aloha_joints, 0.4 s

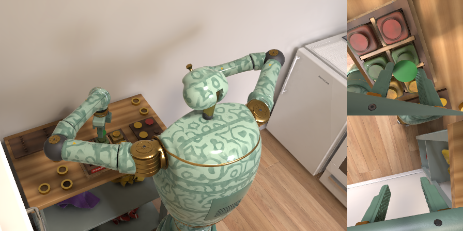R joints 122 56 -125 131 -112 83 -133, 363 -237 992, 1 1 -100, 0 100 1, 53. L joints 85 55 -82 114 120 -111 -29, 437 247 988, 1 -1 -100, 83 -56 1, 39. Torso joints 347. Base. Camera -609 646 2238, 56 -42 -71, -51 -85 10
[1.491, 0.953, -1.433, 1.987, 2.089, -1.937, -0.511, 0.35, 2.121, 0.977, -2.178, 2.288, -1.960, 1.451, -2.329, 0.48, 0.347, 0.000, 0.000, 0.000]

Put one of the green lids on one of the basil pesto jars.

[1.429, 0.956, -1.412, 1.944, 2.070, -1.878, -0.591, 0.00, 2.121, 0.977, -2.178, 2.287, -1.960, 1.451, -2.330, 0.48, 0.347, 0.000, 0.000, 0.000]
